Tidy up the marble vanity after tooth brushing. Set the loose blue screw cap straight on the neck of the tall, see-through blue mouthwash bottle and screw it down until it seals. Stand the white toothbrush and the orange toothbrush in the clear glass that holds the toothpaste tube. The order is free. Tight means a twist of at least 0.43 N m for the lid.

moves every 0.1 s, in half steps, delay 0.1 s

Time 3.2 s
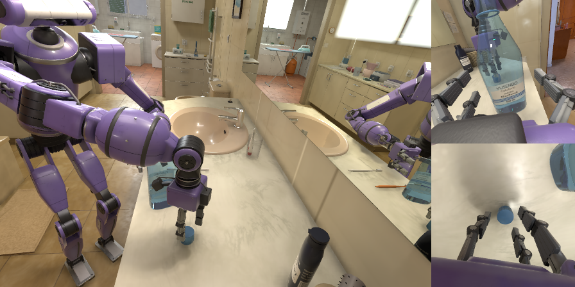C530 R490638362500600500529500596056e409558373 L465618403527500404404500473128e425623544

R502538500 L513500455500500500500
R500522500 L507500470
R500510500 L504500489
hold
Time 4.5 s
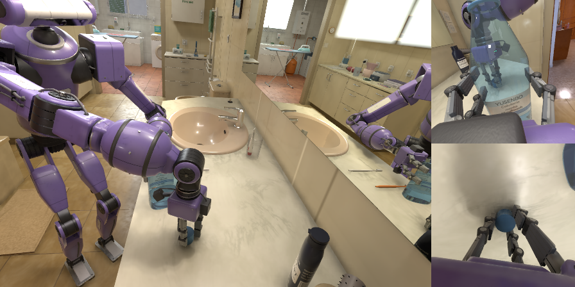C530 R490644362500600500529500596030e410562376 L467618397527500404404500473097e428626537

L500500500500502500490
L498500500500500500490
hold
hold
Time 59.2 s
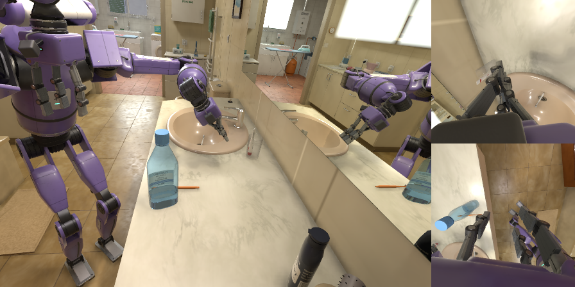C530 R413558382500600500402500518060e339499343 L518611466558580518421560487000e469558538

L483518578499504506500
L476524597499504508500
L472528608500504510500
L470528609500506510500
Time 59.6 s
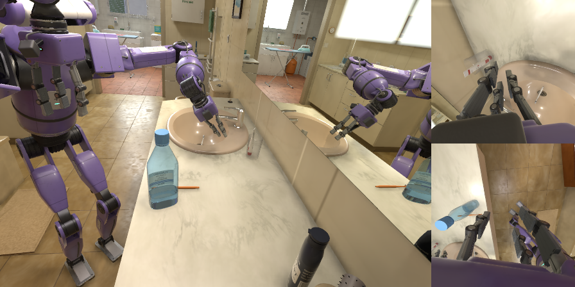C530 R413558382500600500402500518060e339499342 L514615483555582517418557489024e462545549

L470528609498506513500
L468526609498506514500e439372488
L468526609500506514500
L468528609498506514500
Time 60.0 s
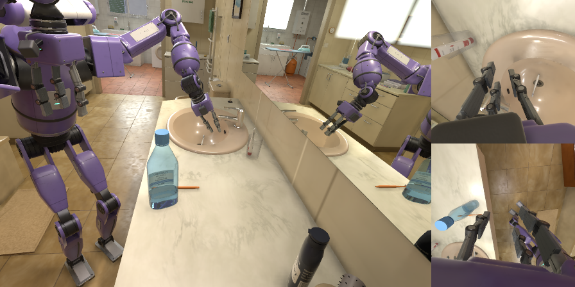C530 R413558382500600500402500518060e339499342 L507621507548587514413549493027e447513552

L464532612499506516500
L464530608501508516500
L459530606501508518500
L461530602499508518500
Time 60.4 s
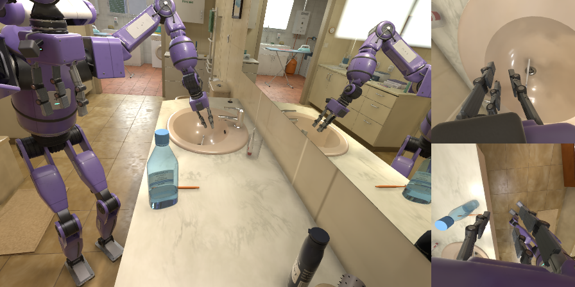C530 R413558382500600500402500518060e339499342 L499628531538592511408539498027e440500548

L469524578499508516500
L477516555500506512500
L481512542502504510500e515500479
L483512542501504508500e508504497
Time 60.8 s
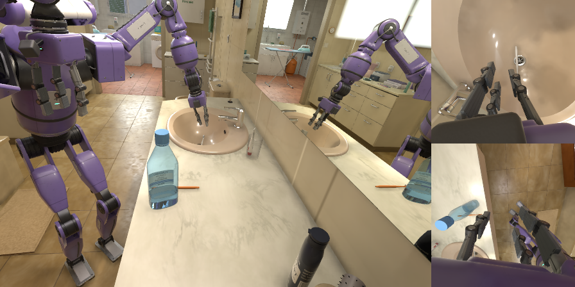C530 R413558382500600500402500518060e339499342 L493633547529595509404528503027e442497542

L483514545501504508500e493514528
L482522560502504510500e476528563
L477534569498506514500e472542574
L482546572498508514500e485552564
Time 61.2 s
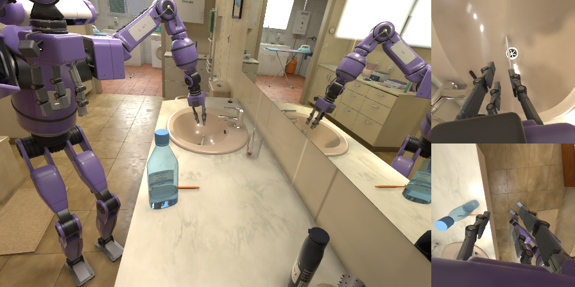C530 R413558382500600500402500518060e339499342 L489637559522597509403522506027e440500548

L493560566500508510500
L506570560501504508500
L517574550501502504500
L523568537
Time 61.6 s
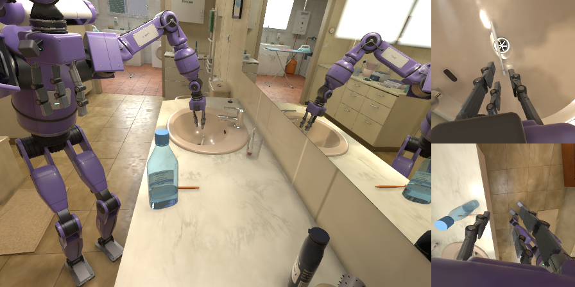C530 R413558382500600500402500518060e338499342 L489653574515599507401514510027e442518560

L521554527
L515534518502500500500
L508514509
hold
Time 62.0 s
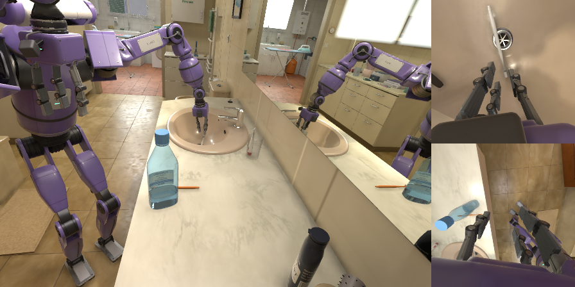C530 R413558382500600500402500518060e339499342 L493661578514599507401514510027e446525560

hold
hold
L502520502
L505542503
